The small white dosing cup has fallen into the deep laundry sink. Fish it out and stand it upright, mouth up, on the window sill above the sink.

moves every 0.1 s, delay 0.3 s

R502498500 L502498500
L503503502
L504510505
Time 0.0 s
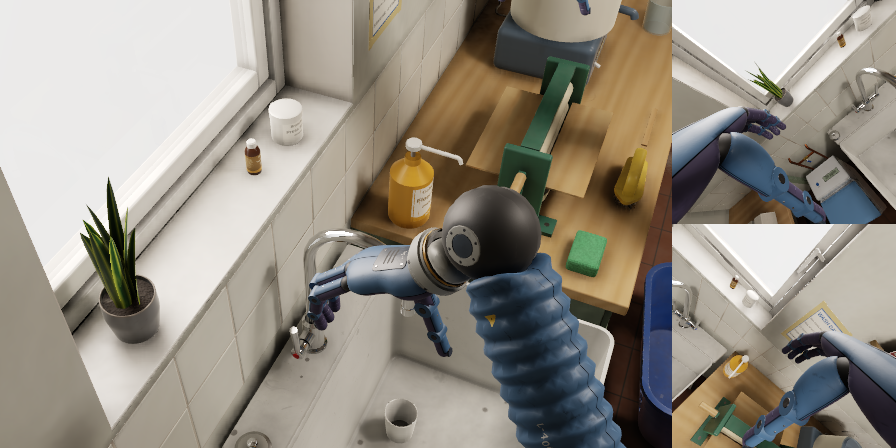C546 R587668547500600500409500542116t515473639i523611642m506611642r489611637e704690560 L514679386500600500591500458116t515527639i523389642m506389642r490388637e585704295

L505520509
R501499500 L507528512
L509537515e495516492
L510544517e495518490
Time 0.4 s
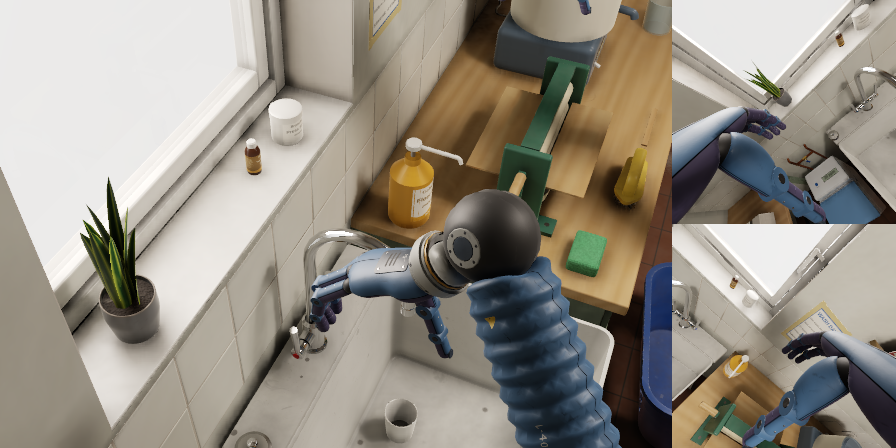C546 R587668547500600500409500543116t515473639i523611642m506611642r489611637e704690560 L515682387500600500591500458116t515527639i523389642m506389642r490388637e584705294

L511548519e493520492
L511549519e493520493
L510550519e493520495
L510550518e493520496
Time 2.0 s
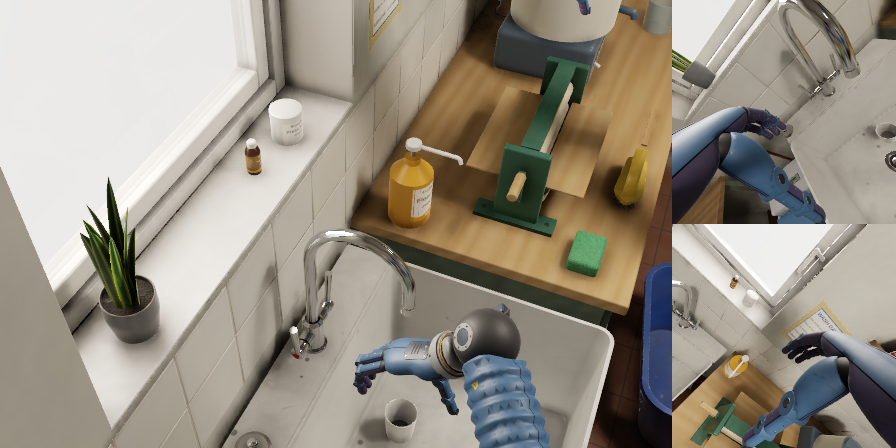C546 R587668547500600500409500542116t515473639i523611642m506611642r489611637e704690560 L528765418500600500591500458116t515527639i523389642m506389642r490388637e574733287

L512548524497506505500e487513521
L513547524496507506500e487513522
L514547525496508507500e486515527
L513547526496508507500e486515529
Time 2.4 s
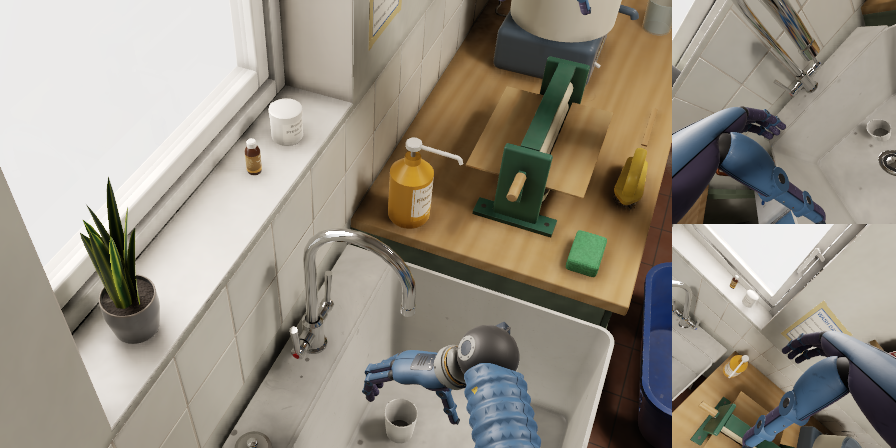C546 R587668547500600500409500542116t515473639i523611642m506611642r489611637e704690560 L532786427497600497589502454116t515527639i523389642m506389642r490388637e570738293

Re498500500 L513545527495509507500
L513546528495510508500
L513542529496510508500
L514548527495509508500
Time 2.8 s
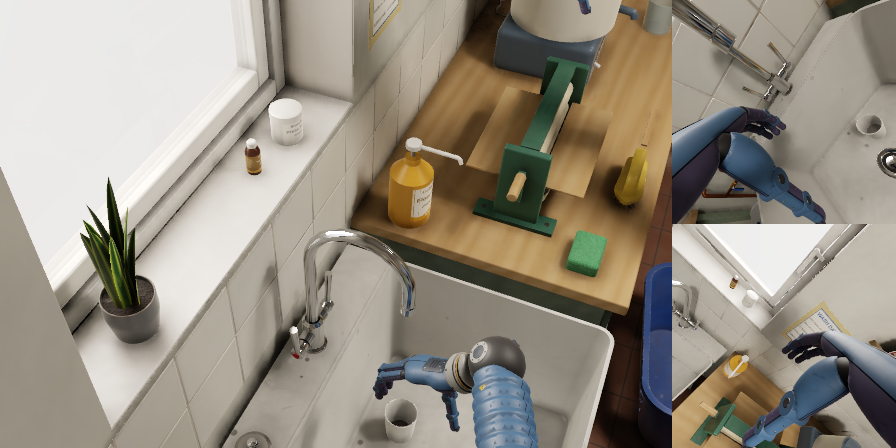C546 R587669547500600500409500542116t515473639i523611642m506611642r489611637e704691559 L536807438486599492582507444116t515527639i523389642m506389642r490388637e565743303

L511546529495509508500t500498501i500501500m500501500r500502500
L510545529495510508500t500491503i500506501m500503500r500504500e490522540
L509545529496509507500t500497501i500503500r500503500e492522541
L508545529496508507500t500492503i500507501m500506500r500504500e493523540
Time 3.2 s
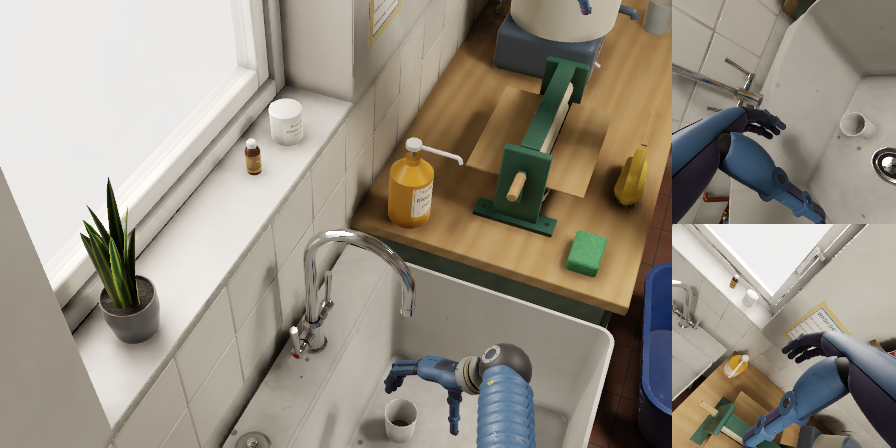C546 R587669547500600500409500542116t515473639i523611642m506611642r489612637e704690560 L541827450474596487573510432116t515527639i523389642m506389642r490388637e559750318

L505543527497507506500t500489503i500509500m500507500e495525538
L503539523497507505500t500501500i500501500m500502500e497524533
L499532519498505504500e499521528
L497527515499503503500e500519523
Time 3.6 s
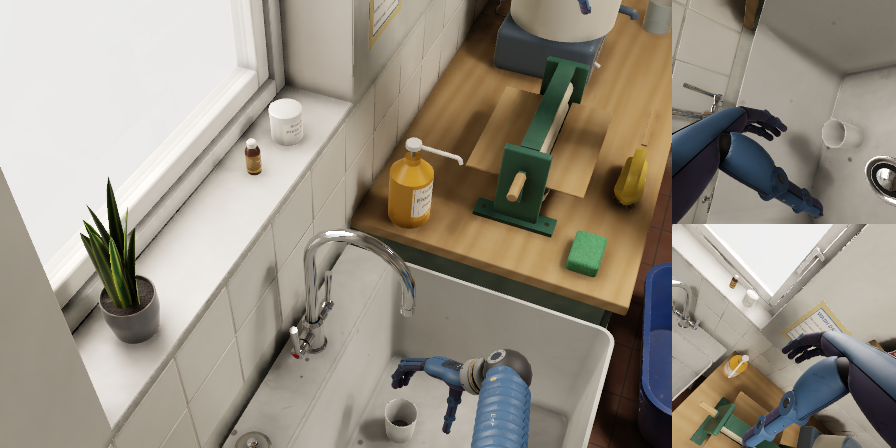C546 R587668548500600500409500542116t515473639i523611642m506611642r489612637e704690560 L543847463462591484562512422108t515519642i523396643m506395642r490393637e555759335

L497519511499502502500e500514516
L497515506500502501500e500512511
L497508503500501501500
hold
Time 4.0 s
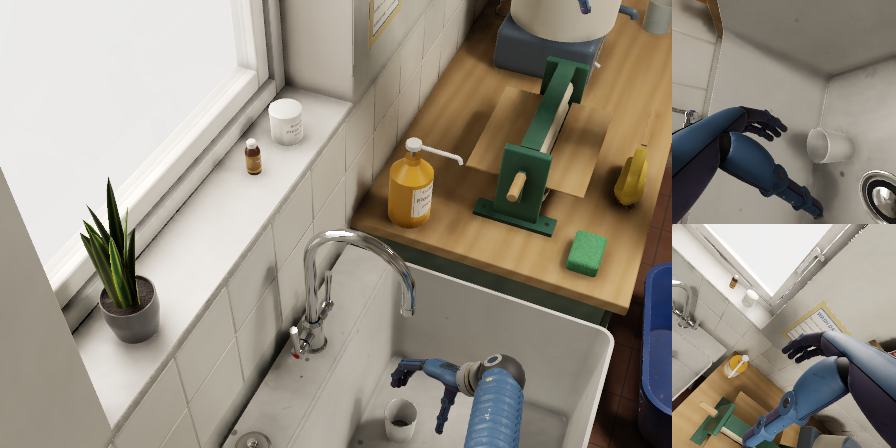C546 R587668548500600500409500542116t515473639i523611642m506611642r489612637e704690560 L542860471457589483556512418111t515522641i523396643m506395642r490394637e554767347

hold
hold
hold
hold
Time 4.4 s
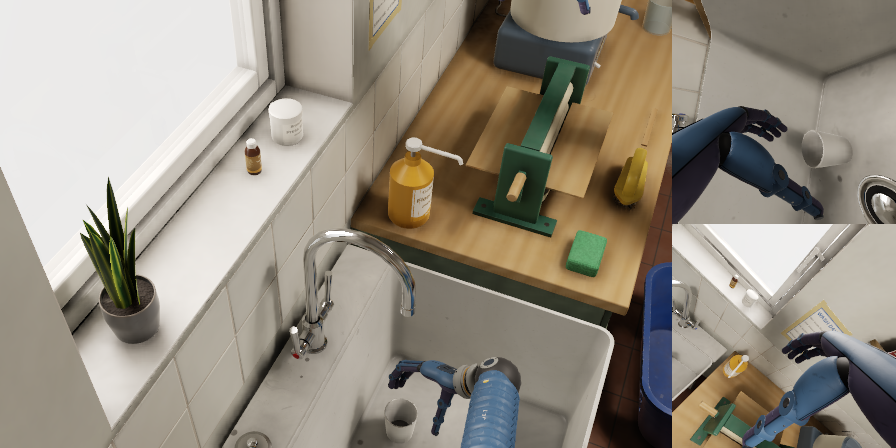C546 R587668548500600500409500543116t515473639i523611642m506611642r489612637e704690560 L541864473456588483555512418111t515522641i523396643m506395642r490394637e554769350

hold
L500497499
hold
hold
L501498498
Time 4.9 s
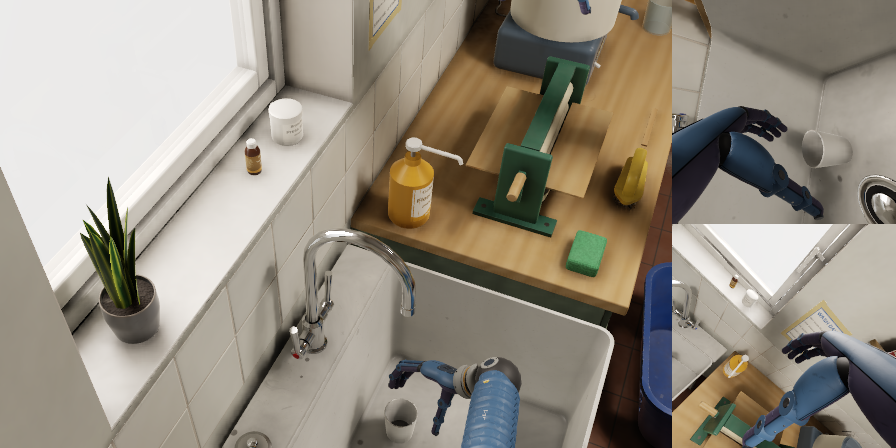C546 R587669548500600500409500543116t515473639i523611642m506611642r489612637e704690560 L541864472456588483555512418111t515522641i523396643m506395642r490394637e554769350

hold
L500500499
L497505502
L494511504
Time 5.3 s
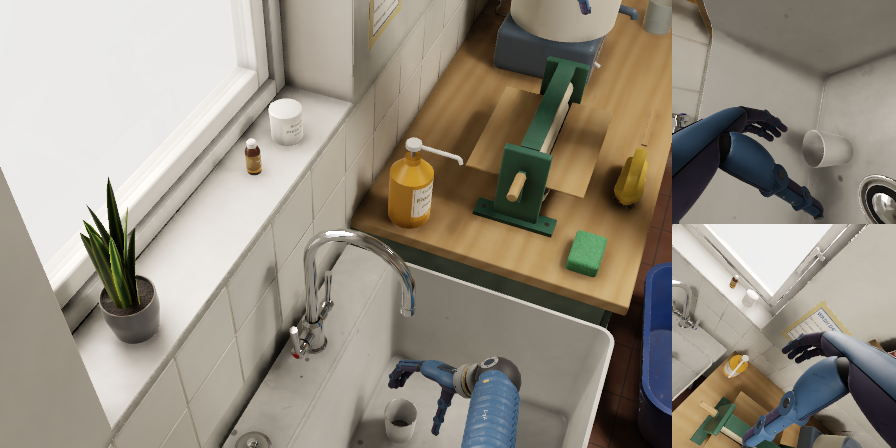C546 R587668548500600500409500542116t515473639i523611642m506611642r489612637e704690560 L541863472456588483555512418111t515522641i523396643m506395642r490394637e554769350

L492519505
L490523505e501516510
L490526504e502518511
L491525503t500498500m500502500r500502500e502518509
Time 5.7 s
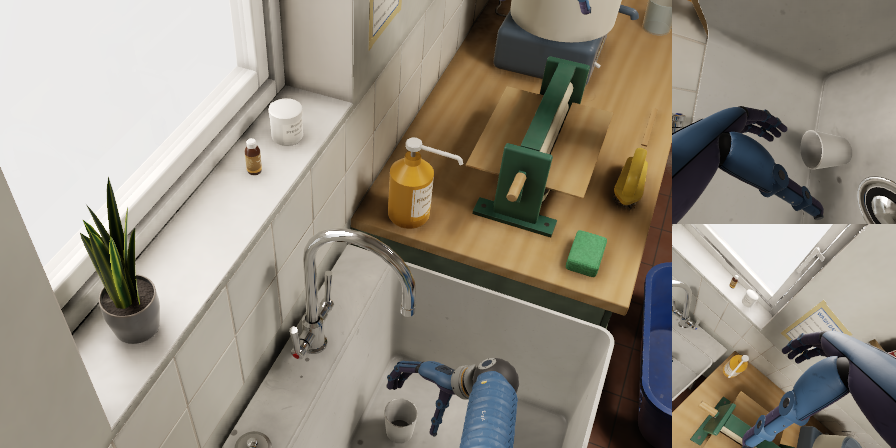C546 R587668548500600500409500542116t515473639i523611642m506611642r489612637e704690560 L540866473456588483555512418111t515522641i523396643m506395642r490394637e554771351

L493522501t500497501m500501500e502518507
L495519499t500488503i500510500m500507500r500504500e501514504
L496513499t500498500i500504499m500503500
L498508499
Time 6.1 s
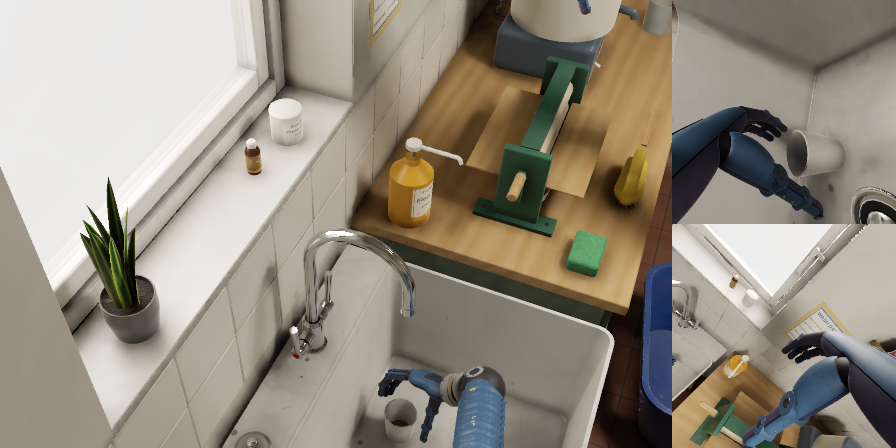C546 R587668548500600500409500542116t515473639i523611642m506611642r489612637e704690560 L535877475456588483555512418111t515521641i523396643m506396642r490395637e554777354

L499502499
Li500499500
hold
hold
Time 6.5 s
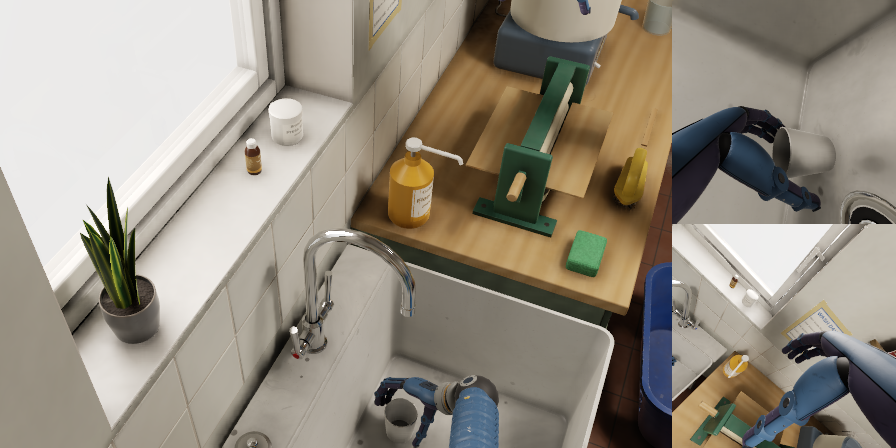C546 R587669548500600500409500542116t515473639i523611642m506611642r489612637e704690560 L533884475456588483555512418101t515516642i523400642m506400642r490399637e555782355

Lt500498500i500503500m500502500r500502500
Lt500494500i500507500m500506500r500506500
Lt500494503i500509500m500509500r500509500
Lt500490500i500510500m500510500r500510500
Lt500489500i500510500m500510500r500510500
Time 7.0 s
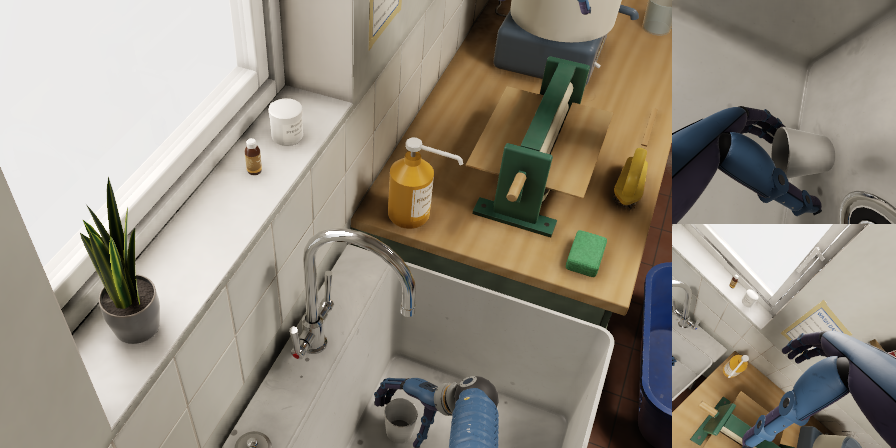C546 R587668548500600500409500542116t515473639i523611642m506611642r489612637e704690560 L533884475456588483555512418101t515517641i523401642m506401642r490400637e555782355

Lt500489499i500510500m500510500r500510500
Lt500495500i500511500m500510500r500510500
Li500505500m500505500r500505500
Lt501501501i500503499m500502499r500504500
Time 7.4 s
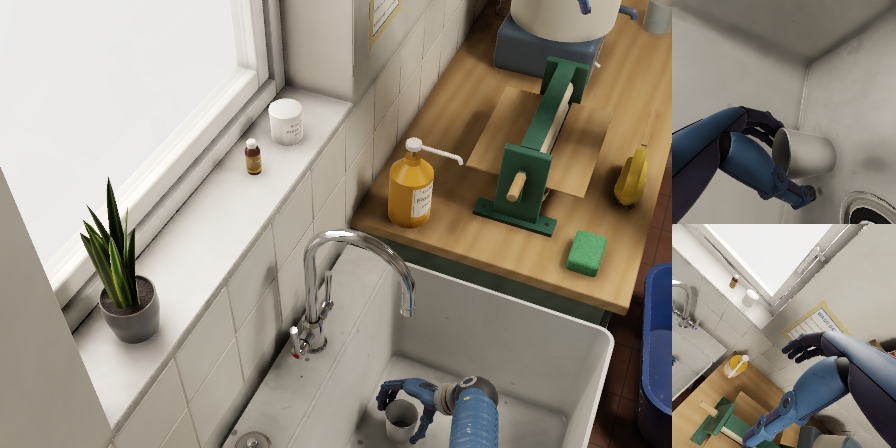C546 R587668548500600500409500542116t515473639i523611642m506611642r489612637e704690560 L533884475456588483555512418075t515504643i523415642m506414642r490413637e555782355

Lt500495504i499506499m500504498
Lt500489505i499508499m500505498r500501500
Lt500489503r500501500
Li500507499m500504499
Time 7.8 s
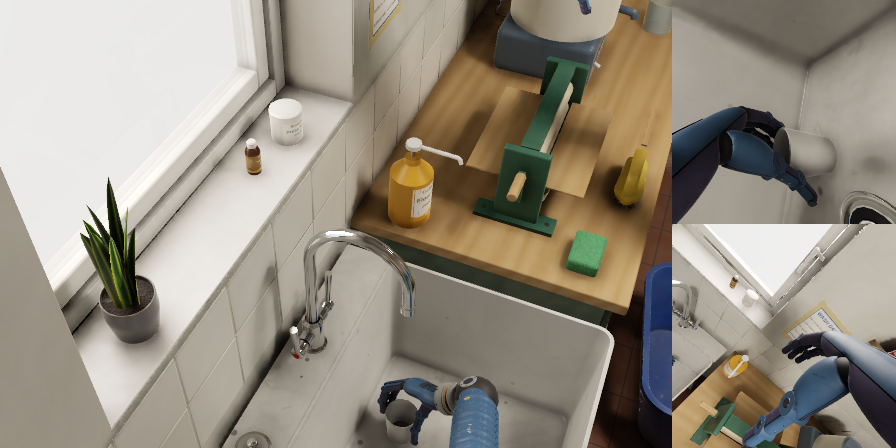C546 R587668548500600500409500542116t515473639i523611642m506611642r489612637e704690560 L533884475456588484555512418079t515510643i523415642m506415643r490421637e555782355

Lt499495501m500505499
Lr500501500
hold
hold
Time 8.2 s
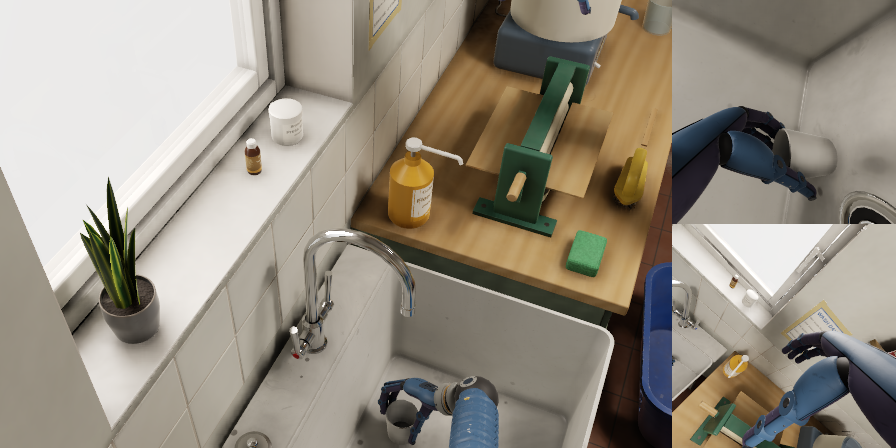C546 R587668548500600500409500542116t515473639i523611642m506611642r489612637e704690560 L533884475456588484555512418073t515504645i523417642m506416642r490422637e555782355

L502491500
L505482500
L507472501e499485500
L509465500e499481500
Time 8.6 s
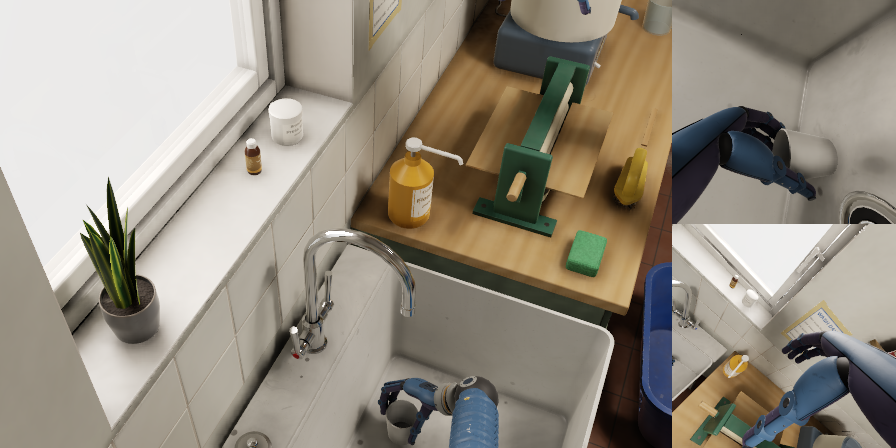C546 R587668548500600500409500542116t515473639i523611642m506611642r489612637e704690560 L533884475456588483555512418072t514504646i523417642m506417642r490423637e555782355

L512454501e499476499
L514448500e499473498
L512443502e499468497
L510443503t501495501e500468498
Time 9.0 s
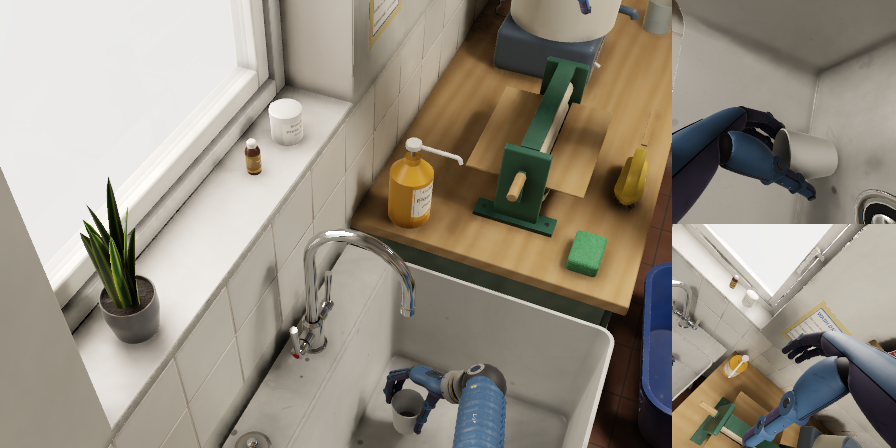C546 R587668548500600500409500542116t515473639i523611642m506611642r489612637e704690560 L536872476456588484555513418072t514504646i523417642m506417642r490423637e554776354

L507442505e502467502
L504441507e503468503
L501442509500501500500e503470502
L498443511e504471505
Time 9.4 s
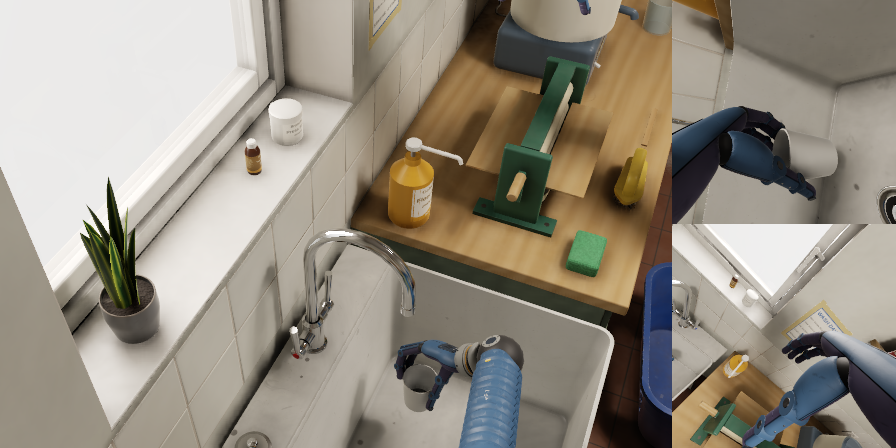C546 R587669548500600500409500542116t515473639i523611642m506611642r489612637e704690560 L541849477456588484555513418072t515504646i523418642m506417642r490423637e554763352

Re496502499 L495444512e504472505
L493440514501501500500e506471505
L493445512e505477505
L490442513500502501500e506476506
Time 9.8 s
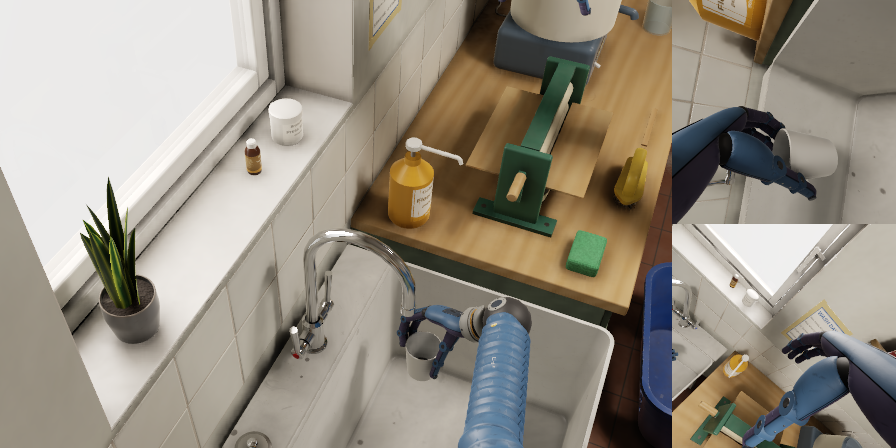C546 R587669548500600500409500543116t515473639i523611642m506611642r489612637e704690560 L541825482456588484554512417072t515504646i523418642m506417642r490423637e555749352

L490443514500502501500e507475509
L489445514501502500500e506480507
L488444514501502500500e507479509
L487445513501502500500e507481509
